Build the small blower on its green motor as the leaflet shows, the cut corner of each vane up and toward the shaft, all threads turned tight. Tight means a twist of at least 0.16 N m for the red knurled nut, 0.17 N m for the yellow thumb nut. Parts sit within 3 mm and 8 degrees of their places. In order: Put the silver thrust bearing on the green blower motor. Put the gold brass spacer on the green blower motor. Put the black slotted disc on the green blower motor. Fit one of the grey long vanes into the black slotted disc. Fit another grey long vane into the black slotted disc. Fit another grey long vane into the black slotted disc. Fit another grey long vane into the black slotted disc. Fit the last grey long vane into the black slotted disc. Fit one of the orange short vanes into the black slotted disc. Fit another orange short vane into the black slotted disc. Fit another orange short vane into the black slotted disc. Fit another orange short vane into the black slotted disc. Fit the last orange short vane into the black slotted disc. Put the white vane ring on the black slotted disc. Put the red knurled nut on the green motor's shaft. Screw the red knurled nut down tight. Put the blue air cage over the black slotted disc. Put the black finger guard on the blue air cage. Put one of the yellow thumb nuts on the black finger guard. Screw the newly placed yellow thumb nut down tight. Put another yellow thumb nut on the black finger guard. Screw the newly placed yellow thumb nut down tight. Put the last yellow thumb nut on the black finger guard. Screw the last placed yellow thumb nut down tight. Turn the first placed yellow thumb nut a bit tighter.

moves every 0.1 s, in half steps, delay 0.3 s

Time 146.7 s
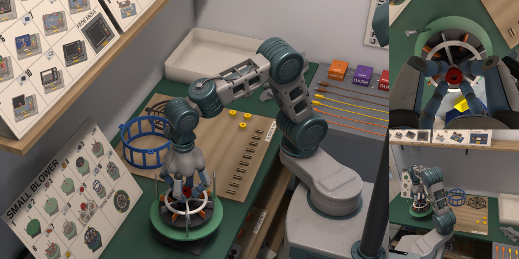C541 R486809537501600500599500490033t500474657i527500657m500526657r473500657e548726569

R500500500500598500500i496500501m500500499r504500501
R500500500500606500500t500503499i498500499m500496498r501500499
R500502500500606500500t500507498i494500497m500492497r506500497
R500502500500606500500t500509496i489500494m500487495r511500494
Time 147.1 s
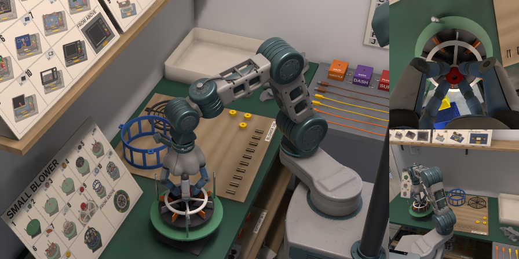C541 R486809537501600500599499487029t500476658i524500658m500524658r476500658e548727570

R500500500500604500500t500508496i488500494m500486494r512500494
R500500500500604500500r511500495
R500500500500604500500i489500495
R500500500500606500500t500508497
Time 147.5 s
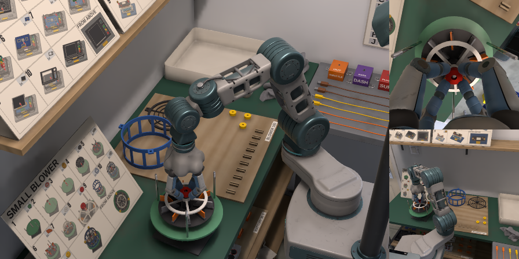C541 R486809537500600500561499421026t500478657i522500657m500522657r477500657e548726570

R500500500502606499500
R500500500500604500500
R500500500500604500500
R500500500500604500500e501506502
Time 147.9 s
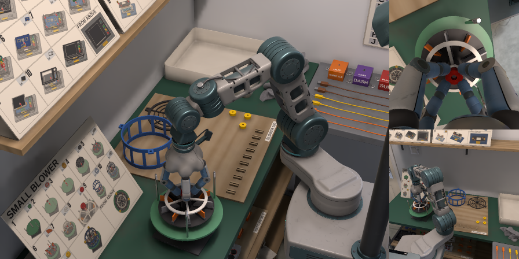C541 R486809537500600499488499401025t500478657i522500657m500522657r478500657e548726570

R500500500499606498500
R500500500500606500500
R500500500500604500500
R500500500500604500500
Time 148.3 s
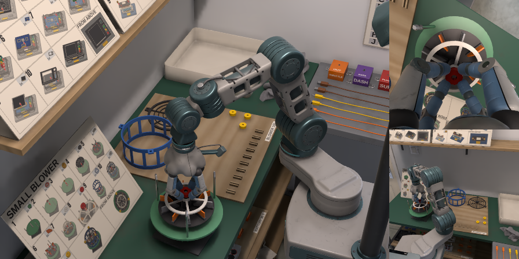C541 R486809537500600500422500438025t500478657i522500657m500522657r478500657e548726570

R500500500500604500500
R500500500500604500500
R500500500500606500500
R500500500500606500500
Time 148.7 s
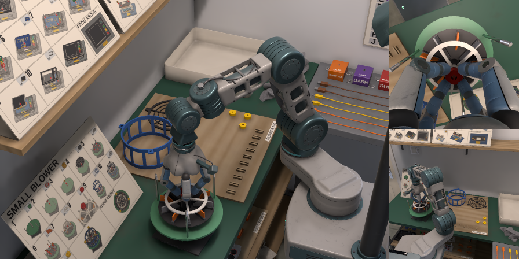C541 R486809537500600500401500511025t500478657i522500657m500522657r478500657e548726569

R500500500500604500500
R500500500500604500500
R500500500500604500500
R500500500500606500500
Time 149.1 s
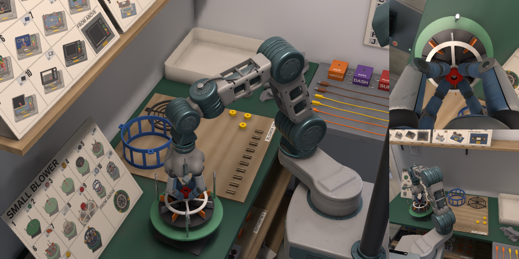C541 R486809537500600500437500578025t500478657i522500657m500522657r478500657e548725569

R500500500500606500500e502504503
R500500500500604500500t500506498i493500497m500490496r507500497
R500500500500604500500t500502499i498500499m500496499r503500499
R500500500500598500500t500499500i501500500m500501500r499500500
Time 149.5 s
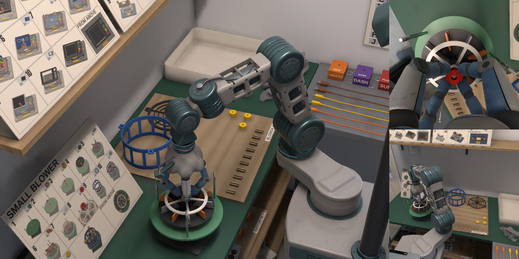C541 R486809537500600500510500599025t500478657i522500657m500522657r478500657e548725569

R500500500500562500500t500497500i503500500m500503500r497500500
R500500500500522500500t500495500i505500500m500505500r495500500
Rt500492500i507500500m500508500r492500500
Rt500494500m500506500r495500500
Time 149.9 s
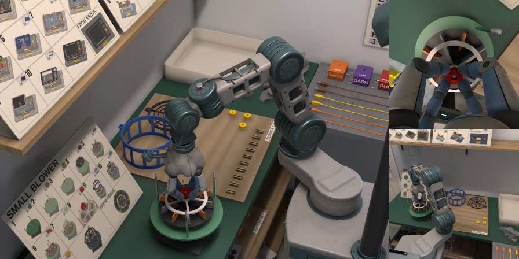C541 R486809537500600500573500568028t500476657i524500657m500524658r476500657e548725569

Rt500497500
R500500500500494500500m500501500
R500500500500458500500
R500500500500418500500
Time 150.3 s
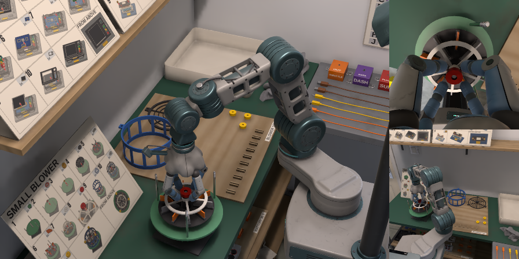C541 R486809537500600500576500565043t500469657i530500657m500531658r470500657e548725569

R501500502500398500500
R501500502500394500500
R500500500500394500500
R500500500498396501500
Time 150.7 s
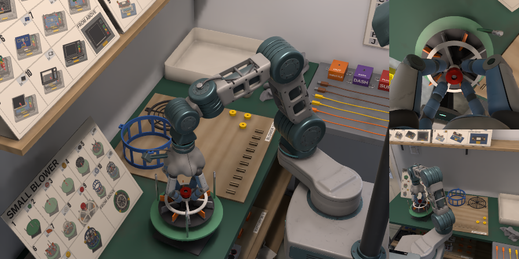C541 R486809537500600500535500594043t500469657i531500657m500531658r469500657e548725569

R500500500498396501500
R500500500500396500500
R500500500500396500500
R500500500500396500500
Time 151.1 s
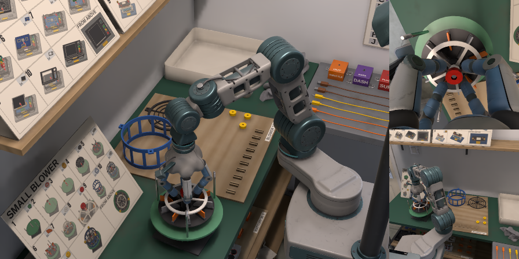C541 R486809537500600500468500595043t500469657i531500657m500531658r469500657e548725569

R500500500500396500500e502508503
R500498500500396500500
R500500500500396500500
R499500498500394500500
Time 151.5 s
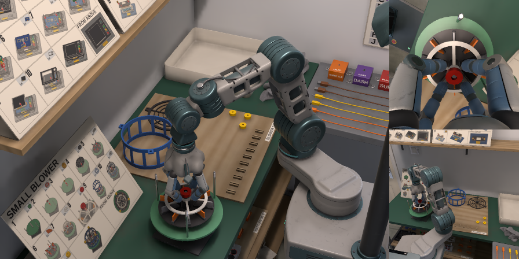C541 R486809537500600500411500545043t500469657i531500657m500531658r469500657e548726570

R500500500500394500500
R501500502500396500500
R500500500500396500500
R499500498500396500500
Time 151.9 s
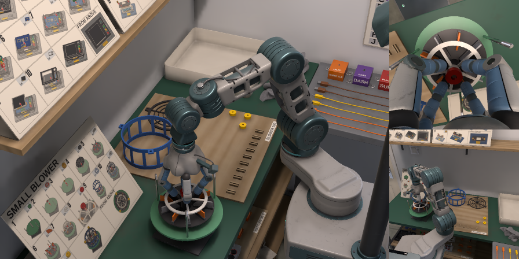C541 R486809537500600499405500469043t500469657i531500657m500531658r469500657e548726570

R500500500500396500500
R501500502500396500500
R500500500500396500500
R500500500500396500500
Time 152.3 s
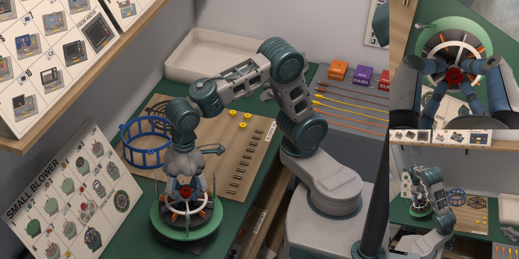C541 R486809537500600499463499407043t500469657i531500657m500531658r469500657e548726570

R500500500500394500500
R500500500500394500500
R500500500500396500500
R500500500498396501500t500505500i495500500m500495500r504500500
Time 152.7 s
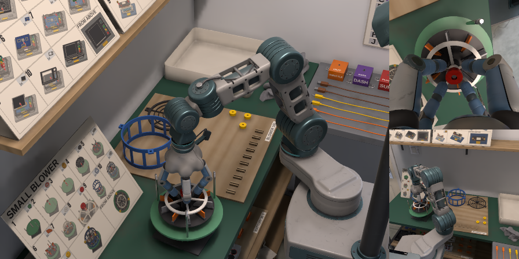C541 R486809537501600500539499408043t500469657i531500657m500531658r469500657e548726570

R502500499498396501500e501506502
R500498500501396502500t500505500m500495500r504500500
R500498500501396502500t500505500i495500500m500495500r504500500
R499500498498410501500t500505500m500495500r504500500
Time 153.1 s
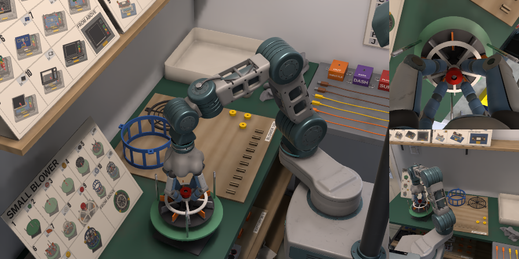C541 R486809537501600500593499462037t500472657i528500657m500528658r472500657e548726570

R500500500500482500500t500505500i495500500m500495500r504500500
R501500502500560500500t500503500i495500500m500497500r504500500
R501500502500598500500t500500499i499500500m500500499r504500500
R501500502500606500500t500503498i497500498m500495498r502500499
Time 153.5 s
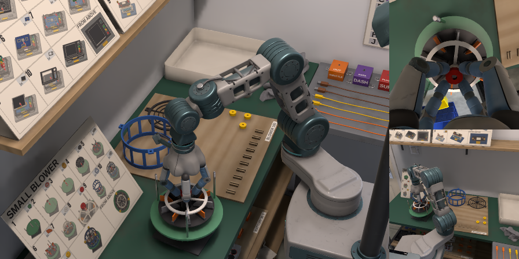C541 R486809537500600500599499513027t500477658i524500657m500523658r476500657e548726569

R500502500500606500500t500507497i492500496m500490496r507500497
R500500500500604500500t500510496i488500494m500486494r511500494
R500500500502604499500m500486494r512500494e501508502
R500500500502604499500i488500495
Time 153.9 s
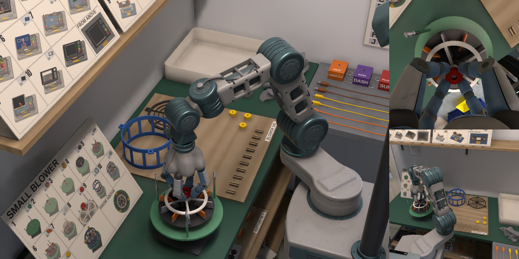C541 R486809537500600500581500442026t500478657i522500657m500522658r477500657e548726570

R500500500500606500500r511500495
R500500500500606500500
R500500500500604500500
R500500500500604500500
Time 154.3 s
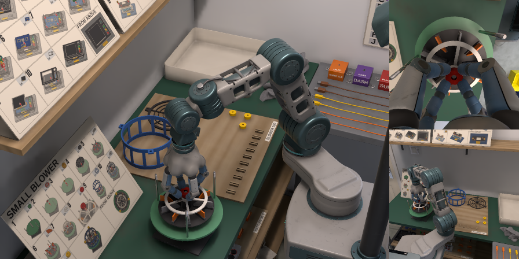C541 R486809537500600500527500404025t500478657i522500657m500522658r478500657e548727570

R500500500500604500500
R500500500500606500500
R500500500500606500500
R500500500500604500500
